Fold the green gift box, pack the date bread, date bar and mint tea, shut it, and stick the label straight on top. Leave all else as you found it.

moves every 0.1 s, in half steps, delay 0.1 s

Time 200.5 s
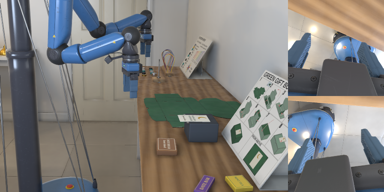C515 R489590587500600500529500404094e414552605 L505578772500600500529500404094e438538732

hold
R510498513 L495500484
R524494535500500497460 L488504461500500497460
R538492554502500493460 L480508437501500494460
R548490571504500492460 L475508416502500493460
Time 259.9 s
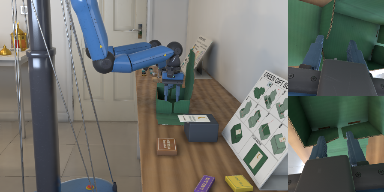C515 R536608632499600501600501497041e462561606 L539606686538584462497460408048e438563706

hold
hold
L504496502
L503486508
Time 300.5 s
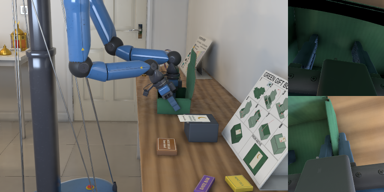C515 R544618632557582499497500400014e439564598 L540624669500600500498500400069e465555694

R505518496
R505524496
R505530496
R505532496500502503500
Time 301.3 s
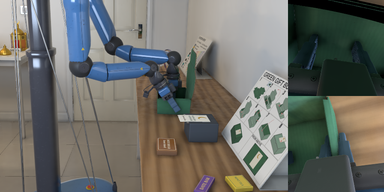C515 R544620632557582498497500400014e439564599 L540624669501600500498500400069e465555694

R505536496
hold
hold
hold
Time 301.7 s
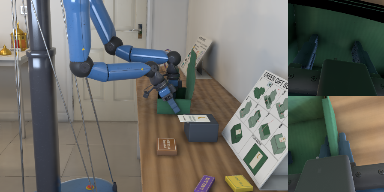C515 R544621632556583498497500400014e440564599 L540624669501600500498500400069e465555694

R506512498500500497512
R506494501
R506488501 L500512503
R507482502 L498504504
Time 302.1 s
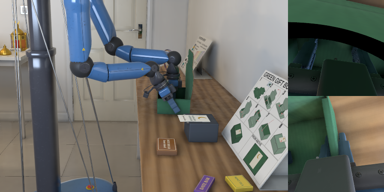C515 R544621632556583498497500400014e440564599 L540624669500600500498500400069e464555694

R503462500 L492488503
R499446498 L490466503
R499430498 L490444500500500500500
R497426492500502500500 L487432500
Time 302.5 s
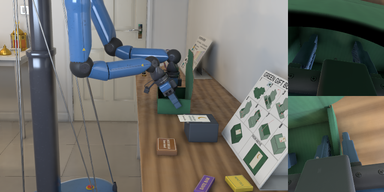C515 R545613632557582498497500400026e439564598 L539621670500600500498500400070e463556694

R490444463502516503500 L485428504
R478466427506532505500 L484432512500502500500
R470480403506542505500 L482440539502510496500
R464486392506546505540 L474446569507520492500
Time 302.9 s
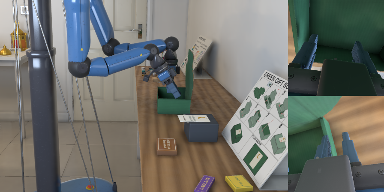C515 R542600623555583493484503401026e436564598 L536605671500600500497500400070e460557695

R462490389508546507540 L471450592509526488500
R460496387508544507540 L467452602509530488464
R460500387508544507540 L467454610510534487500
R460502387508544507540 L468456611512536486500
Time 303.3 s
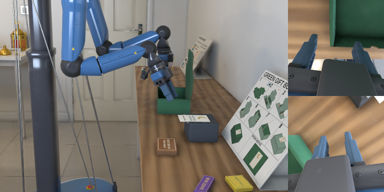C515 R534598599547587481452507412041e429563597 L529593689509600504479506402070e450561701

R460506387508546507529 L468460611511536484500
R460508387507546510500 L467462610511538484500
R463510388507548510500 L467460610512540483500
R468514387507552510500 L467458610512540483500
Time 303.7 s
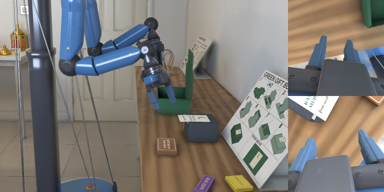C515 R525599574533591474425509434084e428563601 L522584714522597507454516413034e438563706

R476524388508554511500 L468458607512540483500
R488530391511556512500 L470460597514538485500
R506540401511558512500 L477466580512532486500
R522548416508554511500 L484474559510522490500
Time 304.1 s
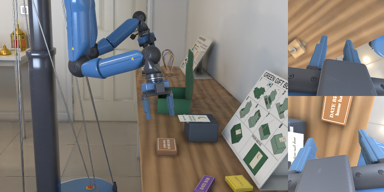C515 R519603550515595471405506470084e439564599 L515574736537593505433530432034e432564708

R530544440504540509500 L492486533506512495500
R531534464504524505500 L498496511502504499500
R520518483501512502500
hold
